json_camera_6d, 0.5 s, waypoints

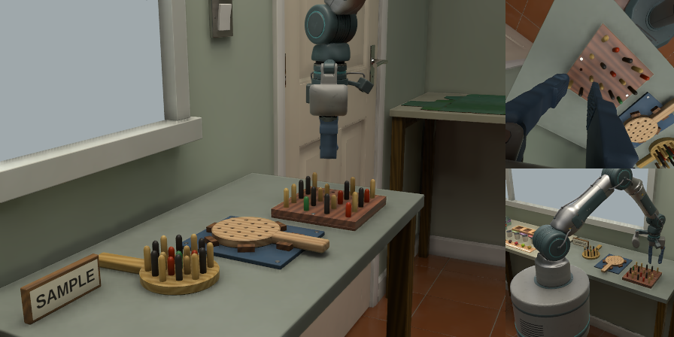R 151 -33 1223, 1 97 25, -14 24 -96, 35. Base. Camera 1200, -2 -97 -25
{"arm": {"position": [0.151, -0.033, 1.223], "rotation": [0.990, 0.023, -0.139, -0.140, 0.244, -0.959], "gripper": 0.035}, "base": [0.000, 0.000, 0.000]}

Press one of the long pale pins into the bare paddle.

{"arm": {"position": [0.051, 0.022, 1.158], "rotation": [0.997, -0.005, -0.073, -0.069, 0.250, -0.966], "gripper": 0.015}, "base": [0.000, 0.000, 0.000]}
